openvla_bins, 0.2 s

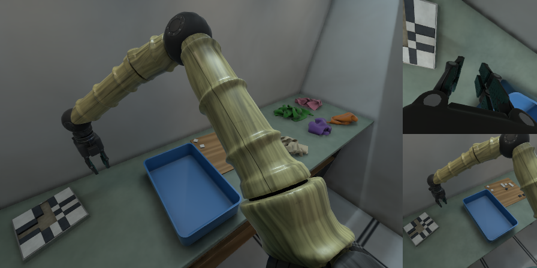R -438 135 748, -1 80 60, 69 -43 58, 36. Base. Camera 707, 0 -80 -60

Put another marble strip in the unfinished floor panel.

161 116 142 128 130 131 81 128 128 128
